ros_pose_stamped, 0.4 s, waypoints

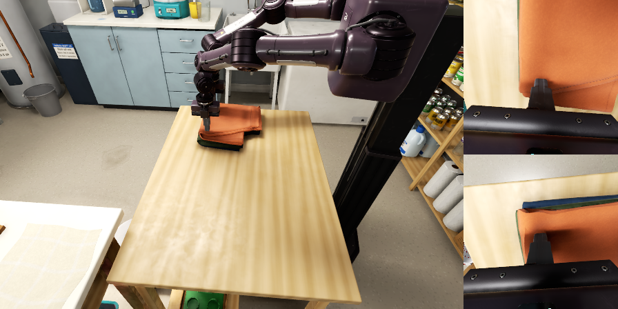R 604 -158 870, 0 0 -100, -98 -18 0, 0. L 571 29 870, 0 0 -100, -98 -18 0, 0. Base. Camera 258 837 1505, 18 -71 -68, -97 -25 1
right_pose: {position: {x: 0.6044, y: -0.1583, z: 0.8703}, orientation: {x: 0.770, y: -0.638, z: 0.001, w: 0.001}}
right_gripper: {position: 0.0000}
left_pose: {position: {x: 0.5712, y: 0.0288, z: 0.8701}, orientation: {x: -0.769, y: 0.639, z: 0.003, w: 0.000}}
left_gripper: {position: 0.0000}
base: {forward: 0.0000, left: 0.0000, turn_left: 0.000}

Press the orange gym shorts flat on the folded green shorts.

right_pose: {position: {x: 0.6147, y: -0.1558, z: 0.8636}, orientation: {x: 0.769, y: -0.639, z: 0.002, w: 0.001}}
right_gripper: {position: 0.0003}
left_pose: {position: {x: 0.5823, y: 0.0303, z: 0.8634}, orientation: {x: -0.769, y: 0.639, z: 0.003, w: 0.001}}
left_gripper: {position: 0.0001}
